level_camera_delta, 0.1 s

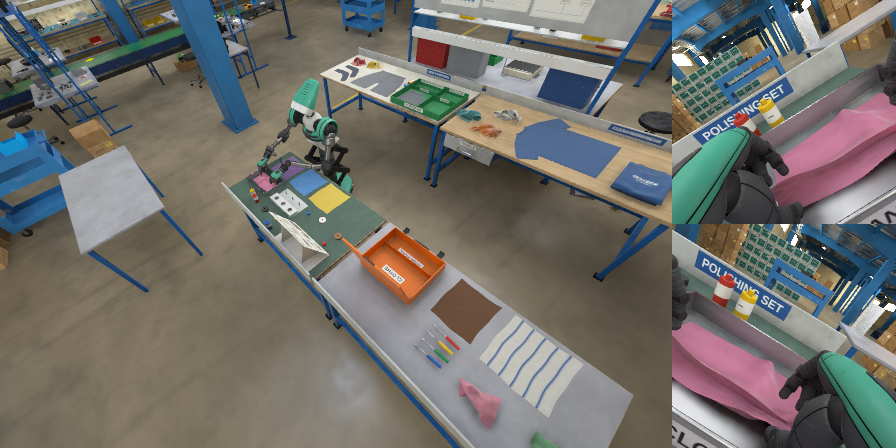R -853 1619 1961, -11 92 -36, -66 -34 -67, 19, tips 15 23 124, 15 71 126, 6 43 74, -10 40 66, -22 40 58. L -739 1619 1827, -37 93 -8, 74 34 57, 19, tips 15 -23 125, 15 -71 126, 7 -44 73, -10 -40 65, -22 -40 58. Base. Camera 1656, -9 78 62, 99 12 0

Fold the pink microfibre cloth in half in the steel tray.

R503492503500500500499t500501500i500499500m499501500r500500500l500500500 L504493503500500500499t500500500i500501500m500500500r500500502l500500501
